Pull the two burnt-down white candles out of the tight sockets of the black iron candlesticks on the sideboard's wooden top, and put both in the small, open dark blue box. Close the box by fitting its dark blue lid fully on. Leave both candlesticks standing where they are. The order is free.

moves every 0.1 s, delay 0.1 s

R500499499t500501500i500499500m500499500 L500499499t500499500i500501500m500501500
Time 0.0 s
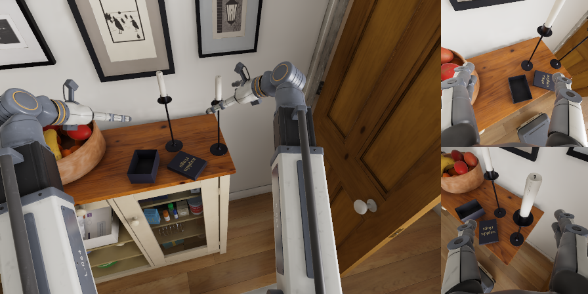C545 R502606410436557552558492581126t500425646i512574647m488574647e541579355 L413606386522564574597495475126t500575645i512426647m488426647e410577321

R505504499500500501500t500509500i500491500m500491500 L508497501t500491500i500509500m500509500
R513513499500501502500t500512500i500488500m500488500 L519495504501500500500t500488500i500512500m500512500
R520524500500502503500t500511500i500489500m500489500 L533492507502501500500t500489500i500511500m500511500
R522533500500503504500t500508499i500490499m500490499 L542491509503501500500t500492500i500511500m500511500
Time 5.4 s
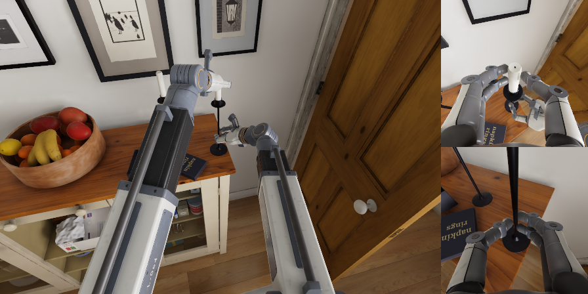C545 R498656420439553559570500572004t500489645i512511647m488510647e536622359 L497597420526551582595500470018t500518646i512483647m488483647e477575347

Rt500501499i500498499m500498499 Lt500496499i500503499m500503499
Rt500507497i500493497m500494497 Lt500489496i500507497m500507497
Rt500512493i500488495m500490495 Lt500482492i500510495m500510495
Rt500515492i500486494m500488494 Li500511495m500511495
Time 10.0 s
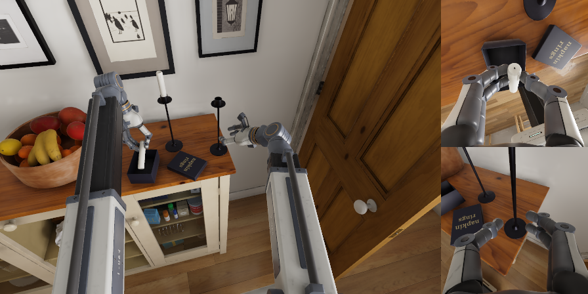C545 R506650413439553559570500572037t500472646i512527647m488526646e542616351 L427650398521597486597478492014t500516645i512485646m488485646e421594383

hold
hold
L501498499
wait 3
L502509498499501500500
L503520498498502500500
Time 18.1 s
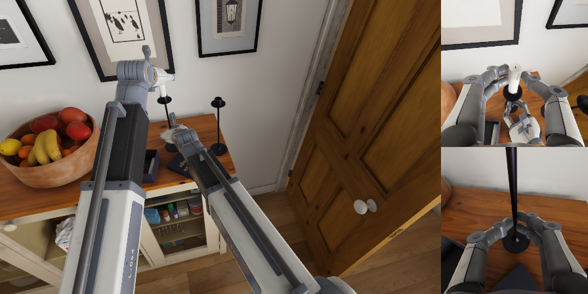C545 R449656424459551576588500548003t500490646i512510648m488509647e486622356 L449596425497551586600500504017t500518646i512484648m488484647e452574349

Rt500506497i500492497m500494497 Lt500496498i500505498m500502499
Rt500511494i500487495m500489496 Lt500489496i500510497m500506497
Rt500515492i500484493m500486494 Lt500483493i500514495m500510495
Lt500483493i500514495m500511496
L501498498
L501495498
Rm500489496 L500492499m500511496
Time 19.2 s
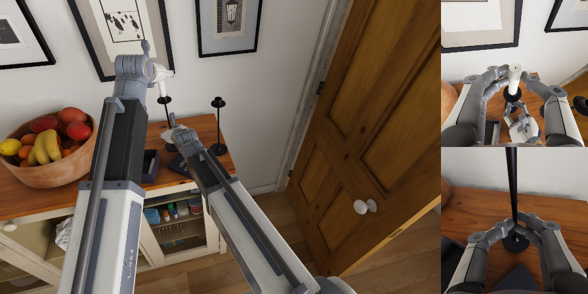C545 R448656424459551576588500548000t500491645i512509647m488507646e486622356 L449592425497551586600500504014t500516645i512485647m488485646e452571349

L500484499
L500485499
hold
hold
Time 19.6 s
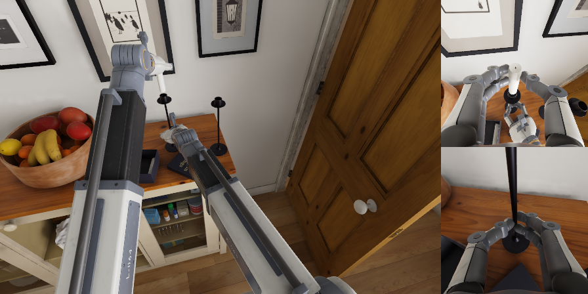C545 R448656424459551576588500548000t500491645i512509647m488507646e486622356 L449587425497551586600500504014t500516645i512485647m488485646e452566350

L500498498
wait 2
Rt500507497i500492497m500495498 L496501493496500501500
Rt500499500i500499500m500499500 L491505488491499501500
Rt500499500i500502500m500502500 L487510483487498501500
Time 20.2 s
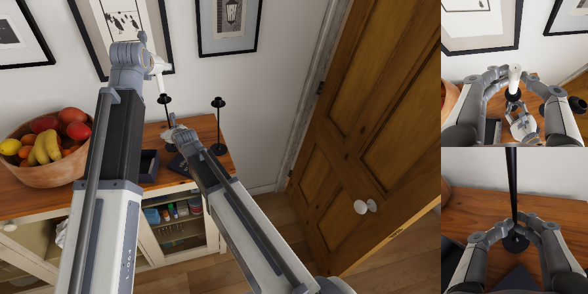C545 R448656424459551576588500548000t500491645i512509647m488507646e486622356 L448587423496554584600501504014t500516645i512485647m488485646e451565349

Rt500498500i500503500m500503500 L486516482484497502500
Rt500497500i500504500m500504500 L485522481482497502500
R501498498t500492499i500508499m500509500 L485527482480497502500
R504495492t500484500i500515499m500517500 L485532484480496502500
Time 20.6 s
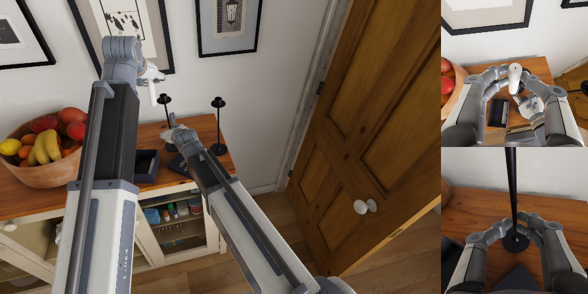C545 R448656424459551576588500548007t500487645i512513648m488510646e486622356 L442595416492571570600504507014t500516645i512485647m488485646e449563350

R508490485i500514499m500516500 L486535485480496503500
R514486477499501500500 L487536486480496502500
R521485473498502500500i500504500 L487537487480497502500
R534494475495504498500 L487539488480497502500
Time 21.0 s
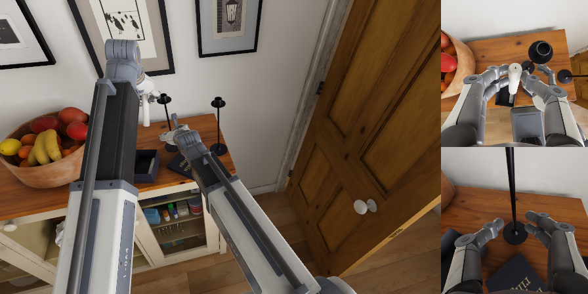C545 R452652418460552576588500547036t500473645i512526646m488526646e489620351 L436610410487587547599509511014t500516645i512485647m488485646e446566357

R545506479492506497500 L488540488480497502500
R552514483490508496500 L488540489480496502500
R553516484489508496500 L488541490480496502500
R553516486488508495500 L488541490480496502500
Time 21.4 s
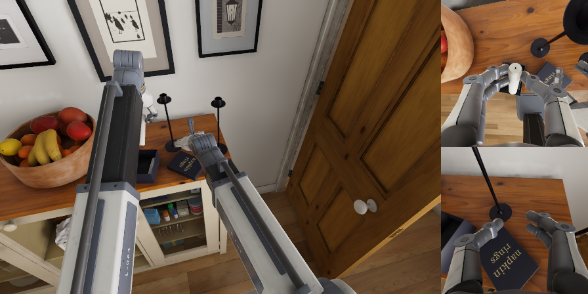C545 R471655410468561573592501539038t500472645i512527647m488527646e499617344 L431627405483596521598515512014t500516645i512485647m488485646e444574367

R552516487488508495500 L489540490481497502500
R548514490490508496500 L490536491483497502500
R543512492492507496500 L491531492485497501500
R534509495493506497500 L493523493488498501500
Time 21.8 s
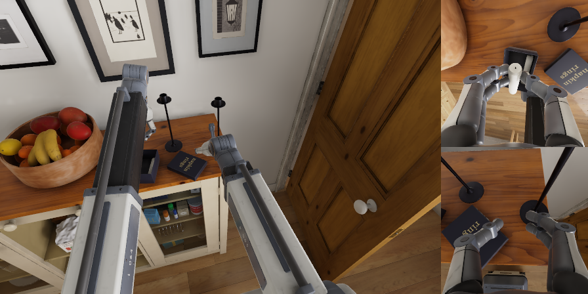C545 R491662406479573565596501529038t500472645i512527647m488527646e510617342 L426643401480598496597520512014t500516645i512485647m488485646e441587378

R525507497495504498500 L495517495491498501500
R514503498497502499500 L498509497495499501500
R507501499499501499500 L499504498
L500499498499500500500
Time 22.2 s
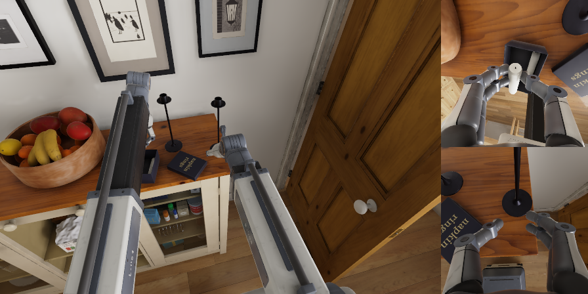C545 R500665405484577562597500525038t500472645i512527647m488527646e516617343 L424650399480597484597522512014t500516645i512485647m488485646e440594384

hold
hold
hold
L500509498
L499520497501499499500
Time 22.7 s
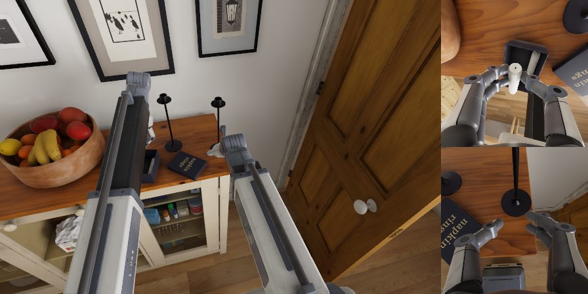C545 R500665405485577562597500525038t500472645i512527647m488527646e516617343 L424650399480597484597522512014t500516645i512485647m488485646e440595384

L499526497
L499524497500499500500
L500521496
L500517496
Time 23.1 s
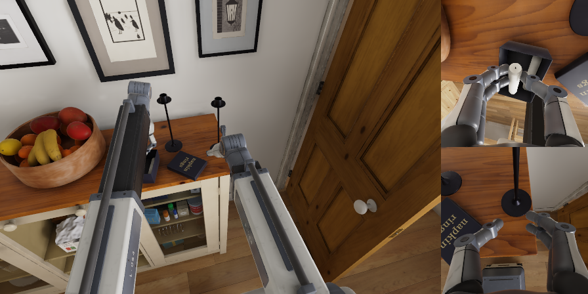C545 R500665405485577562597500525038t500472645i512527647m488527646e516617343 L424659398481597484597522513014t500516645i512485647m488485646e439602383

L500512496
L501508497
L501504497
hold
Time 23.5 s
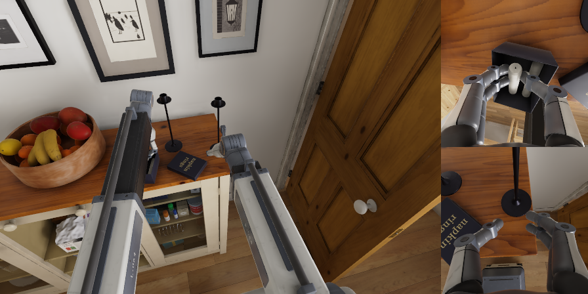C545 R500665405485577562597500525038t500472645i512527647m488527646e516617343 L424665397480597484597522513014t500516645i512485647m488485646e439608382

hold
hold
Lt500492497i500507498m500506498
Lt500499500i500501500m500501500
Lt500502500i500499500m500498500
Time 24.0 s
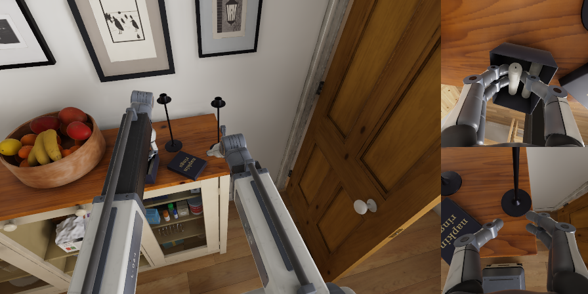C545 R500665405485577562597500525038t500472645i512527647m488527646e516617343 L424666397480597484597522513015t500517645i512485647m488485646e439608382

Lt500503500i500497500m500497500
Lt500503500i500497500m500496500
Lm500497500
Lt500500499i500497500
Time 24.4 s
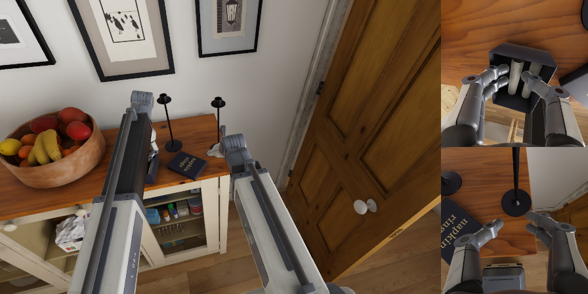C545 R500665405485577562597500525038t500472645i512527647m488527646e516617343 L424666397480597484597522513021t500520646i512483647m488482646e439608382

hold
L500495499t500499500
L500488499i500498499
L500479499
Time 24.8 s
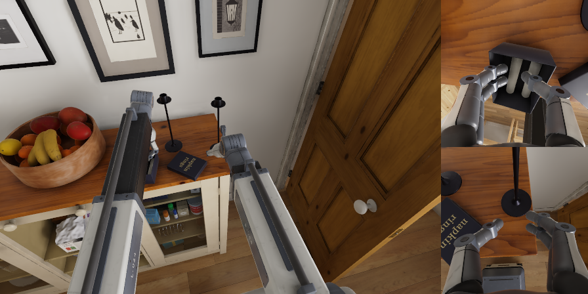C545 R500665405485577562597500525038t500472645i512527647m488527646e516617343 L424665397480597484597522513022t500520645i512480647m488481646e439608382

L500472499t500501500i500499500m500499500
L500470499
L500472499
L500479499
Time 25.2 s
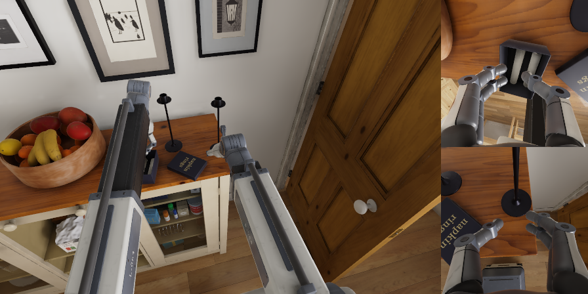C545 R500665405485577562597500525038t500472645i512527647m488527646e516617343 L424655397480597484597522513024t500521645i512479647m488480646e439600382

L500488499i500501500
hold
L500498499
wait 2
L506500499502496499500t500509500i500491500m500491500
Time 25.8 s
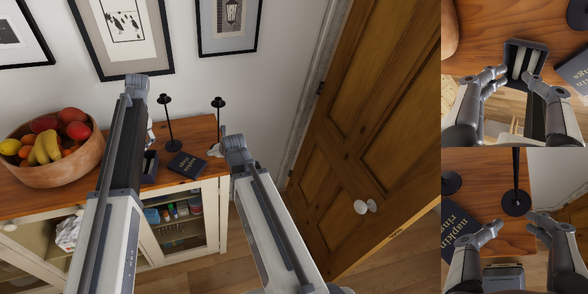C545 R500665405485577562597500525038t500472645i512527647m488527646e516617343 L424650397480597484597522513024t500521645i512480647m488480646e439595382

L513501498503492499500t500517500i500483500m500483500
L520502498504488499500t500524500i500476500m500476500
L523503498504485498500t500527500i500473500m500473500
L526503497505483498500t500528500i500472500m500472500
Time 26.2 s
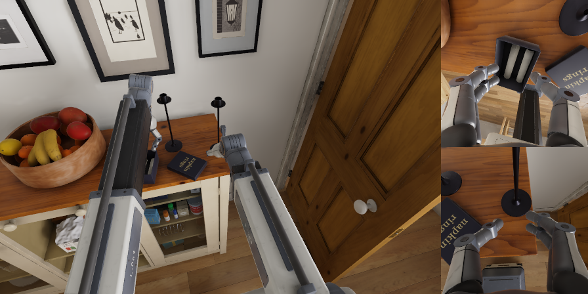C545 R500665405485577562597500525038t500472645i512527647m488527646e516617343 L430652397483598486595520525061t500540646i512462647m488462647e442595381

L527503497505482498500
L529503497505482498500i500489499
L528503498505482497500
L528504498505482497500
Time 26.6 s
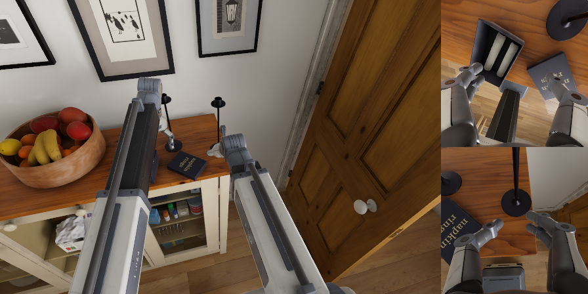C545 R500665405485577562597500525038t500472645i512527647m488527646e516617343 L441653397489599489586515549107t500563646i512439647m488439647e448596379

L528504498505482498500
L528504498504482498500
L528504498504482498500
L527504498504482497500
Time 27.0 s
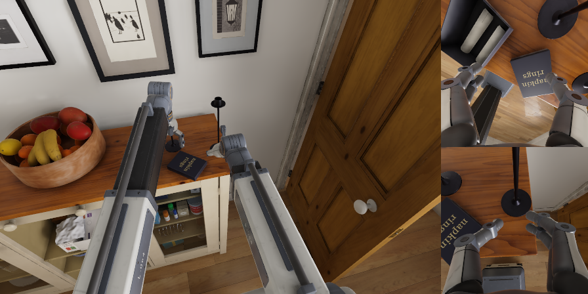C545 R500665405485577562597500525038t500472645i512527647m488527646e516617343 L452655396494600493571509570108t500563646i512438647m488438647e455598376

L526504499504482497500
L524504499504484498500
L521503499503487498500
L516502498503490498500
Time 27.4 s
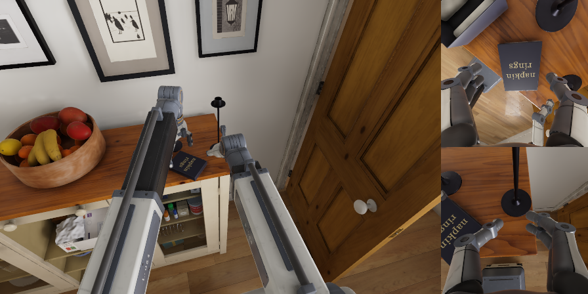C545 R500665405485577562597500525038t500472645i512527647m488527646e516617343 L462658397498600498553503585108t500563646i512438647m488438647e461600373

L511501499502492499500
L506500499
L503499499501498500500
hold
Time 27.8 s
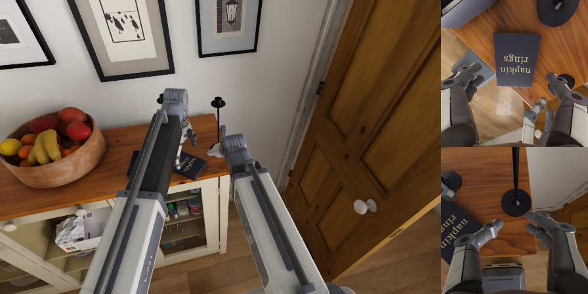C545 R500665405485577562597500525038t500472645i512527647m488527646e516617343 L466659397500600500545501589108t500563646i512438647m488438647e465600372

hold
hold
L501510500t500498500
L501521500t500499500i500501500m500501500
L501528500t500499500
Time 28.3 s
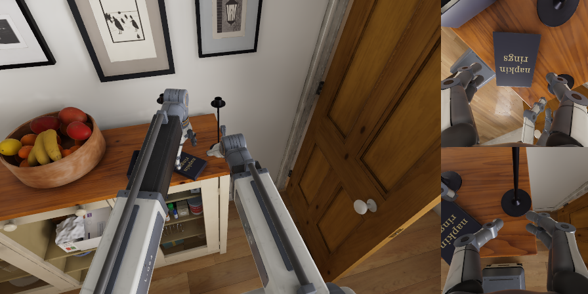C545 R500665405485577562597500525038t500472645i512527647m488527646e516617343 L467660397500600500544500590108t500563646i512438647m488438647e465601372

L501527499
L501523499
L501516499
L500508499
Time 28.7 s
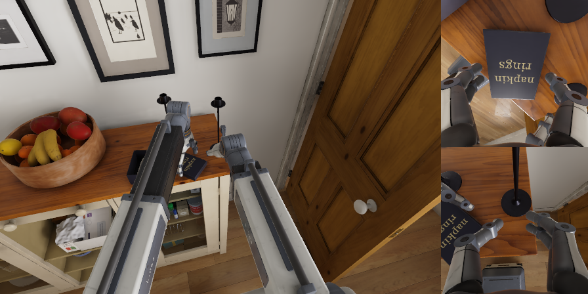C545 R500665405485577562597500525038t500472645i512527647m488527646e516617343 L467671397500600500545500590106t500562645i512439647m488439647e465611372

L500503499
hold
hold
hold
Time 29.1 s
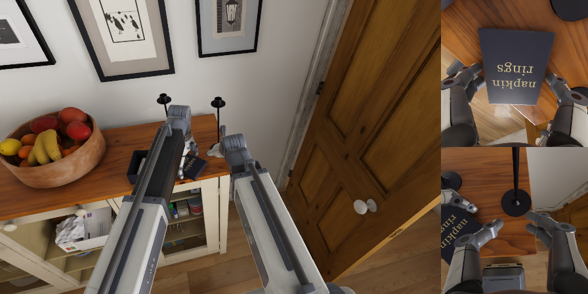C545 R500665405485577562597500525038t500472645i512527647m488527646e516617343 L467674397500600500545500590106t500562645i512439647m488439647e466613372

Lt500495500i500505500m500504500
hold
Li500505500m500504500
Lt500498500i500505500m500505500
Lt500498500i500505500
Lt500498500i500505500m500505500
Lt500497500i500505500m500505500
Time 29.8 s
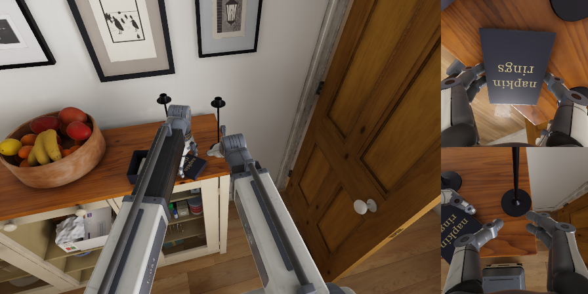C545 R500665405485577562597500525038t500472645i512527647m488527646e516617343 L467674397500600500545500590093t500557645i512447646m488447647e465613372

Lt500502500i500500501m500505500
Lt500499500i500501500m500501500
Lt500495500i500504500m500502500
L500494499t500493501
L500486499i500505500m500503500
L498477498500502500500m500504500
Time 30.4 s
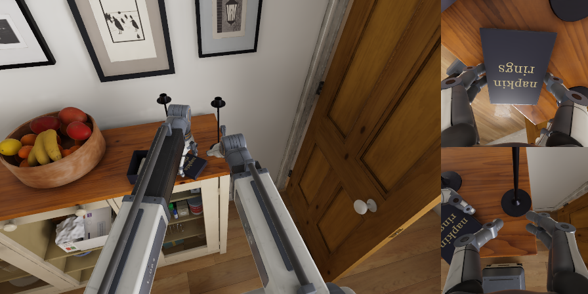C545 R500665405485577562597500525038t500472645i512527647m488527646e516617343 L467672397500600500545500590091t500556645i512448646m488448646e466613372

L496470497500506501500
L492469495500510502500
L489472494500515504500
L485476493500518504500
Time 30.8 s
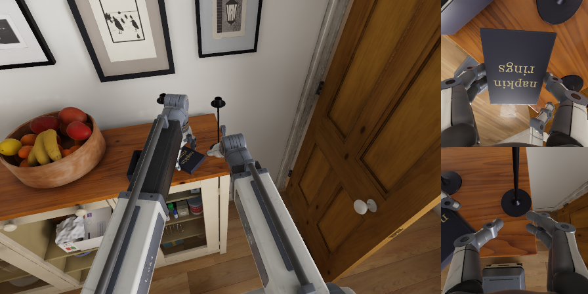C545 R500665405484577562597500525038t500472645i512527647m488527646e516617343 L465662396498600501553501585091t500556646i512448646m488448646e465604371

L484479493500519504500
L481482493500519504500
L478486493500520504500
L475490494500520503500
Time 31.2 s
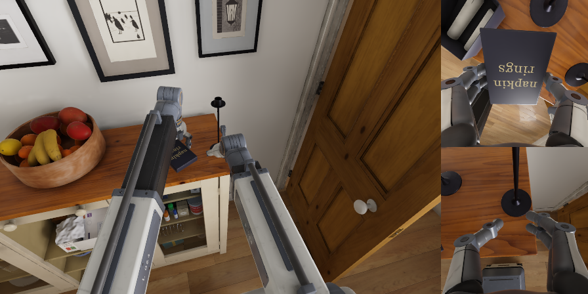C545 R500665405484577562597500525038t500472645i512527647m488527646e516617343 L458654393493600502573504568091t500556646i512448646m488448646e462597368

L473492494500520503500
L471494494500520503500
L470495493500520503500
L469497493500519502500
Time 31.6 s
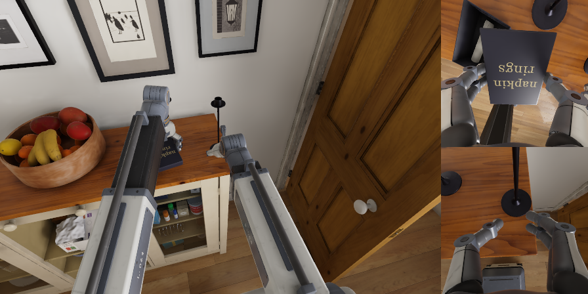C545 R500665405484577562597500525038t500472645i512527647m488527646e516617343 L447652391490599504589508545091t500556646i512448646m488448646e455595364

L469498494500519502500
L470499494500518502500
L473499495500517503500
L478500495500514502500
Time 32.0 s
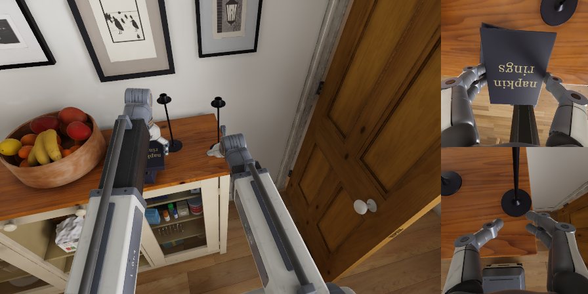C545 R500665405484577562597500525038t500472645i512527647m488527646e516617343 L435651389489599507597510520091t500556646i512448646m488448646e445595361

L483500496500511502500
L489499497500507501500
hold
hold
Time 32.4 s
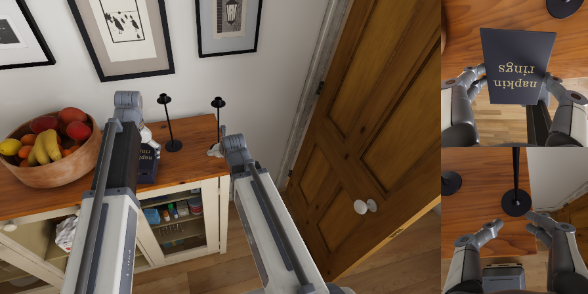C545 R500665405485577562597500525038t500472645i512527647m488527646e516617343 L428652388488599508599512507091t500556646i512448646m488448646e440595359

L500499499
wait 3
L499502499
L498506499500501500500
L498508499
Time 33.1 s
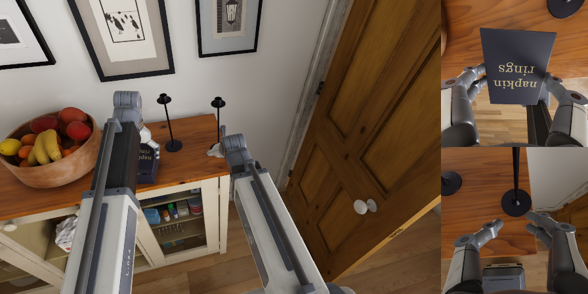C545 R500665405485577562597500525038t500472645i512527647m488527646e516617343 L428652388487599508599512507091t500556646i512448646m488448646e439596358

L499507499
L500506498
L499505499
L499504500
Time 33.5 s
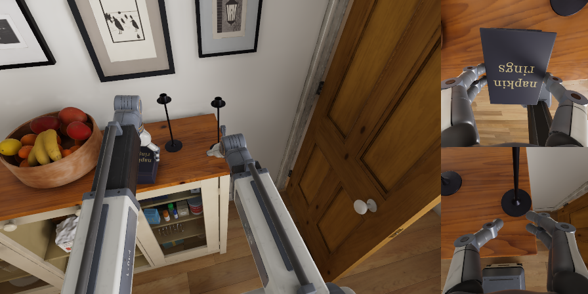C545 R500665405485577562597500525038t500472645i512527647m488527646e516617343 L428656388488599508599512506091t500556646i512448646m488448646e439599358

L498503501
L498501501
L496500502
L496499503
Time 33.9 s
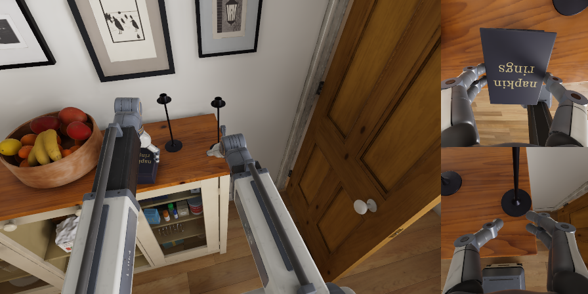C545 R500665405485577562597500525038t500472645i512527647m488527646e516617343 L427657389488599508599512506091t500556646i512448646m488448646e438600359

L496499503
L497500502499500498500
L496501501497500495500
L496502501496500494500
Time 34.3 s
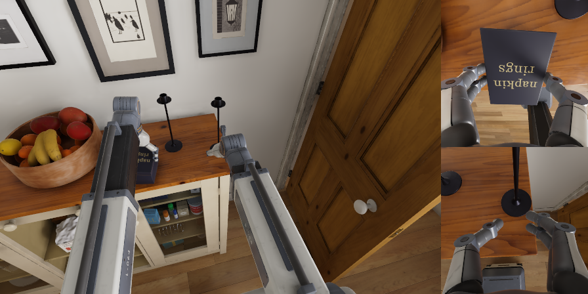C545 R500665405485577562597500525038t500472645i512527647m488527646e516617343 L425658390488599508599511506091t500556646i512448646m488448646e436600361

L497503501497500494500
L499503501497500495500
L498503501497500496500
L499503500498500496500
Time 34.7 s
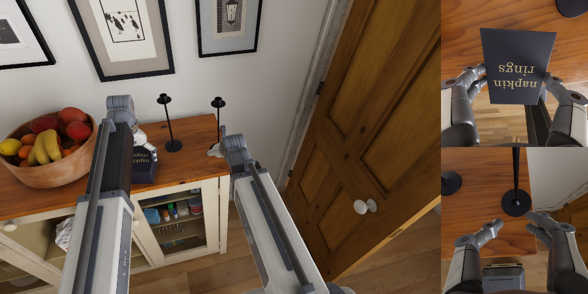C545 R500665405485577562597500525038t500472645i512527647m488527646e516617343 L424659390496600503600503505091t500556646i512448646m488448646e431601364

L499503499498500497500
L500504499
L500504500
L500505499
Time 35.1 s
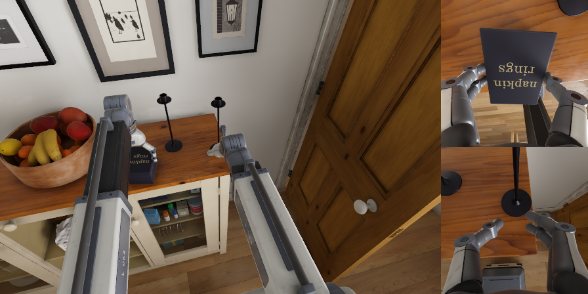C545 R500665405485577562597500525038t500472645i512527647m488527646e516617343 L424661391500600500600500505091t500556646i512448646m488448646e429603366

L500505499
L500505499
L500504499
hold
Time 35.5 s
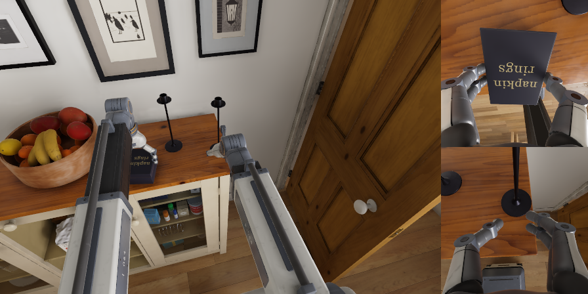C545 R500665405485577562597500525038t500472645i512527647m488527646e516617343 L424664391500600500600500505091t500556646i512448646m488448646e429605366

hold
hold
L501500499
L501501499
hold
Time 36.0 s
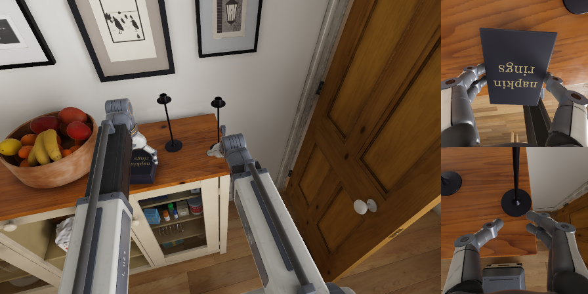C545 R500665405485577562597500525038t500472645i512527647m488527646e516617343 L424664391501600500600499505091t500556646i512448646m488448646e429605366

L500501499
hold
hold
L500499499
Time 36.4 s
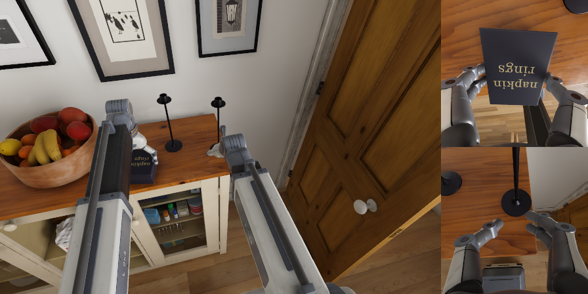C545 R500665405485577562597500525038t500472645i512527647m488527646e516617343 L424665391500600500600500505091t500556646i512448646m488448646e429606366

hold
hold
hold
L500499499
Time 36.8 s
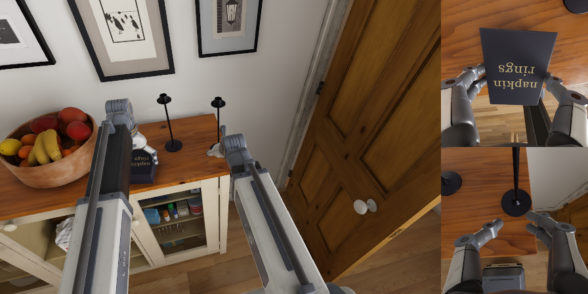C545 R500665405485577562597500525038t500472645i512527647m488527646e516617343 L424664391500600500600500505091t500556646i512448646m488448646e429605366

hold
hold
hold
hold
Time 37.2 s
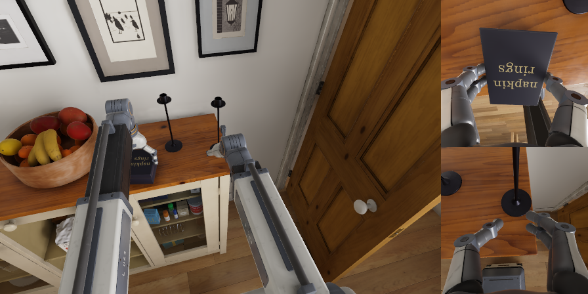C545 R500665405485577562597500525038t500472645i512527647m488527646e516617343 L424664391500600500600500505091t500557646i512448646m488448646e429605366

Lt500497500i500503500m500502500
Lt500499500i500501500m500501500
Lt500501500i500499500m500499500
Lt500503500i500497500m500497500
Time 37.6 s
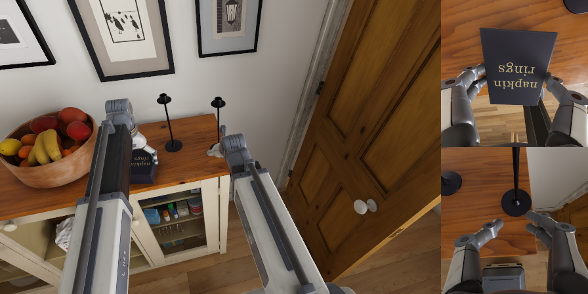C545 R500665405485577562597500525038t500472645i512527647m488527646e516617343 L424664391500600500600500505092t500557645i512448646m488448646e429605366

Lt500504500i500496500m500496500
Lt500507500i500492500m500492500
Li500491500m500491500
Lt500503500
